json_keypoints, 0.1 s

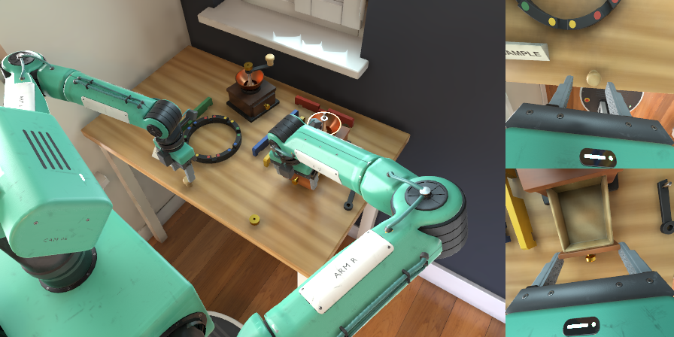R 582 19 54, 18 4 -98, 16 -99 -1, 93. L 397 275 58, 1 0 -100, 1 -100 0, 55. Base. Camera 90 -375 908, 40 47 -79, 67 -74 -9
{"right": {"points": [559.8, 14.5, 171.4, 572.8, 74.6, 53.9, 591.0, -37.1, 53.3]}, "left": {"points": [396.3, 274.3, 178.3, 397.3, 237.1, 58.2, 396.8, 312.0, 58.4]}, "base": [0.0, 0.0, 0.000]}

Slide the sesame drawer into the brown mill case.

{"right": {"points": [563.6, 15.6, 171.5, 577.5, 70.8, 53.9, 594.1, -31.1, 53.4]}, "left": {"points": [396.3, 274.4, 178.3, 397.3, 237.3, 58.2, 396.7, 312.1, 58.4]}, "base": [0.0, 0.1, 0.000]}
